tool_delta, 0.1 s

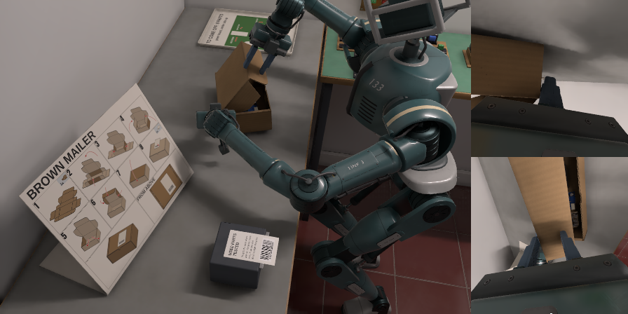R 64 748 1180, -42 91 -3, 91 42 5, 42. L -56 892 1133, -9 52 85, -100 -2 -9, 0. Base. Camera 946, 1 69 73, 100 -1 0

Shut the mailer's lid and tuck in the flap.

R501533545501501500506 L501496502502500500501 B500500500
